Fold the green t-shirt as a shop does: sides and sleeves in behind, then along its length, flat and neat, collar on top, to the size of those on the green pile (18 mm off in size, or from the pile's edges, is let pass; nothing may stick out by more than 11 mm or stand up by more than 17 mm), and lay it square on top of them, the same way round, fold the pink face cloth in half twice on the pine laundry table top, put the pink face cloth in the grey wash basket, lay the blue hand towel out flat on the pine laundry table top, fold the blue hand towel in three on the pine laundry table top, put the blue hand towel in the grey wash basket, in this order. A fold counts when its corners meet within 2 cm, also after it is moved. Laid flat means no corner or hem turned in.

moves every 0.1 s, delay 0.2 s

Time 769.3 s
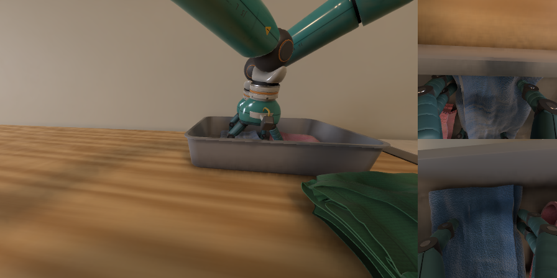C517 R535540386502593537599503485098t500442648i512558648m488557648e576457309 L529539341498598520401495515101t500559647i512440648m488441648e472458288 E491517

Ri500499499 Lt500501499
Rt500500499i500500499
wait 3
R499500501499500501500t500501500i500499500m500498499 L498500500500500501500t500498500i500501500m500501500
R498500501498500502500t500506501i500495501m500495500 L497500500500500502500t500494500i500504500m500505500
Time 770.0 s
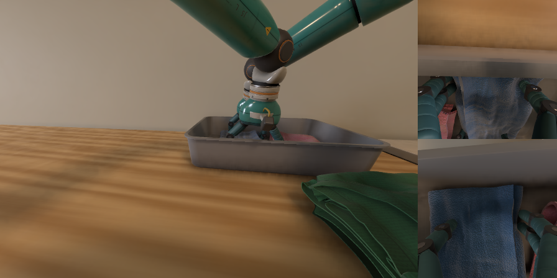C517 R535540386502593537599504485099t500441646i512558647m488557647e576457309 L529540341498598520401495515103t500561646i512440647m488441647e472458288 E491517

R497500501497500502500t500512501i500491501m500491500 L497500501t500488501i500509501m500509501
R496500501497500502500t500515501i500489501m500489501 L497501501500500501500t500486501i500511501m500511501
R496500501497499502500i500490500 L497501501t500488501i500511501m500509501
R498500501497499501500t500509499i500492500m500492500 L497501500t500491500i500509500m500507500
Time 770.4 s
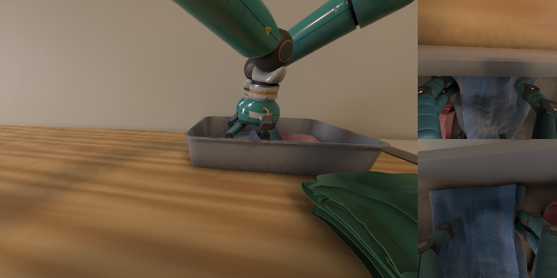C517 R534540386500594534599506485082t500451647i512551648m488550647e575458309 L527539341497598520401494515088t500552646i512445647m488448648e472458288 E491517

R499500501496500501500t500507498i500493499m500493499 L497501500t500493499i500508500m500506499
R499501501497500501500t500508498i500493499m500492499 L497501500t500493499i500508500m500506499
Rt500505499 Lt500493499i500508500m500507499
R499500500499500500500t500506499i500492499m500492499 Lt500496499i500506499m500505499
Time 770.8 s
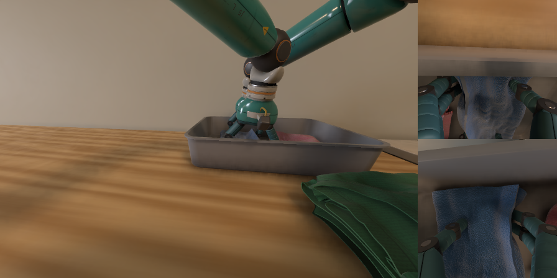C517 R533540386498596529599507485062t500462645i512541647m488540647e573460310 L526539341496598520401493515069t500542646i512454647m488457647e471458288 E491517

Lt500495499i500507499m500506499
R499500500500500500500t500503500 Li500506499m500505499
R500500500i500497500m500496500
Lm500503500
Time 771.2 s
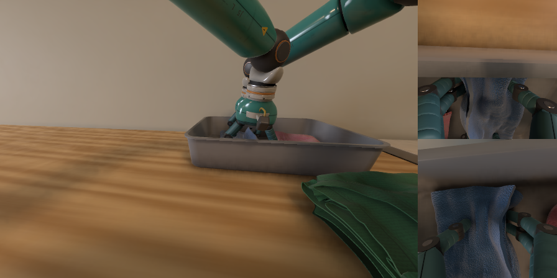C517 R533540386498596528599507485052t500466645i512535646m488535646e573461310 L526540341496598520401493515060t500538645i512461647m488462646e471458288 E491517

Li500502500
hold
R500500500500500501500
R502499500501500503500t500499500i500501500m500501500
R503499500501500506500t500496500i500503500m500504500
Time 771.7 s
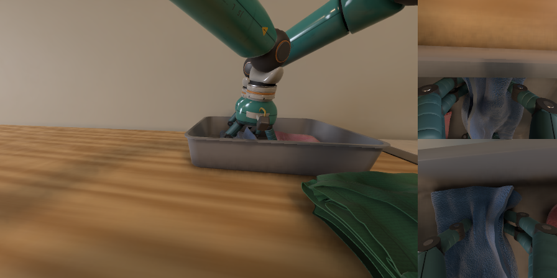C517 R533540386497596528599507485050t500466645i512534646m488533646e573460310 L526540341496598520401493515056t500537645i512464646m488464646e471458288 E491517

R505498500501500507500t500495500i500505500m500506500
R506498499501500506500
R506497499501500505500
R505497499500500504500
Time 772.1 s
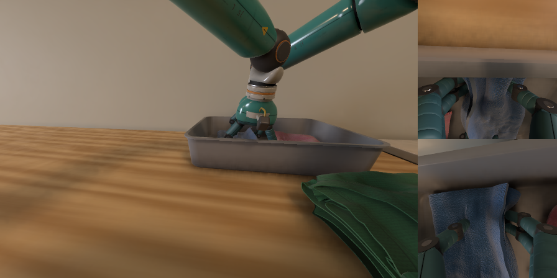C517 R535539386488595530597517485059t500461645i512538646m488538646e579460308 L526539341496598520401493515056t500537645i512464646m488464646e471458288 E491517

R506496499500500502500
R506496499
R505494500
R503494499500500498500
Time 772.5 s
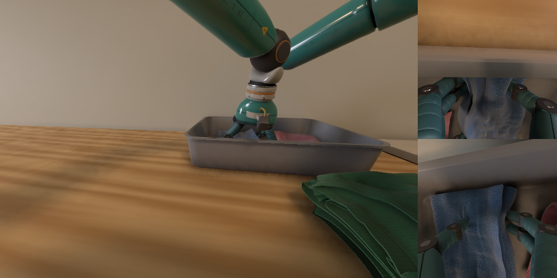C517 R537538386485594530597520485060t500461645i512539646m488538646e583460307 L526539341496598520401493515056t500537645i512464646m488464646e471458288 E491517

R502494499499500496500
R501495500499500494500
R500496500499500494500
R500496501499500496500
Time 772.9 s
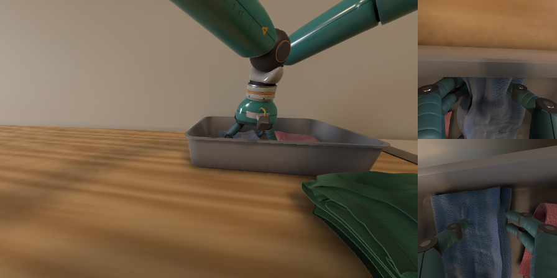C517 R538535386490595529598514485060t500461645i512539646m488538646e582458307 L526539341496598520401493515056t500537645i512464646m488464646e471458288 E491517

R500498500500500498500
R500500500500500499500
hold
hold
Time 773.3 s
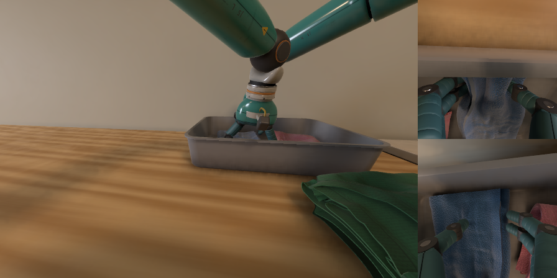C517 R538534386494596529598510485060t500461645i512539646m488538646e580457308 L526539341496598520401493515056t500537645i512464646m488464646e471458288 E491517

hold
L500500501500500501500
L500499500500500503500
L501499499501500506500
L502497500502500508500
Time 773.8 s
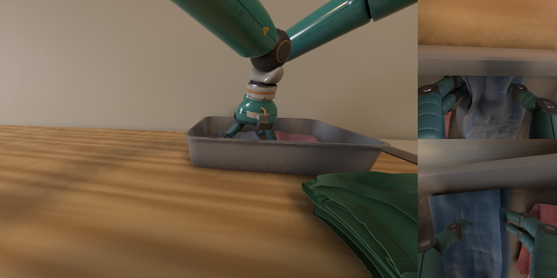C517 R538534386494596529598510485060t500461645i512539646m488538646e580457308 L526539341494598520401491515056t500537645i512464646m488464646e473458288 E491517

L502497500501500508500
L502497500501500508500
L501497500502500508500
L501497500502500508500
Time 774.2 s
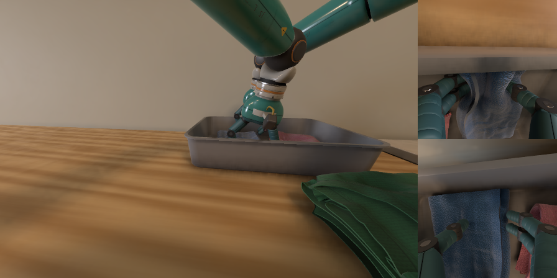C517 R538534386494596529598510485060t500461645i512539646m488538646e580457308 L527538341483596521403479514055t500537645i512464646m488464646e480461284 E491517

L501498500501500506500
L501499499
L500499500500500501500
L500500500
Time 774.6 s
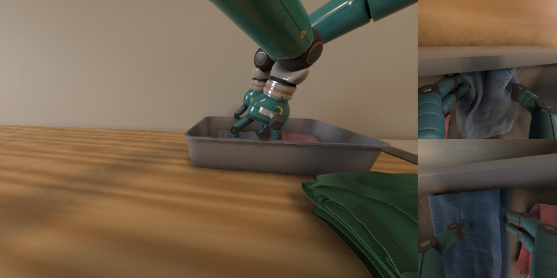C517 R538534386494596529598510485060t500461645i512539646m488538646e580457308 L527537341475594523405471514055t500537645i512464646m488464646e486463282 E491517

hold
hold
L501499500
L501499500500500499500t500503501i500497501m500498501
L502499500500500498500t500511501i500490501m500490501
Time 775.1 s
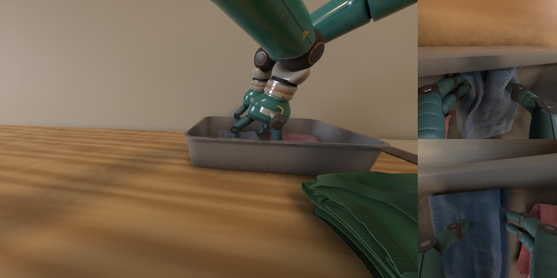C517 R538534386494596529598510485060t500461645i512539646m488538646e580457308 L527537341474594523405471514055t500537645i512464646m488464646e486464281 E491517

L502499500500500497500t500518500i500483500m500482500
L503499499499500497500t500517500i500484500m500483500
L502499500499500497500i500489499
L502499500499500497500
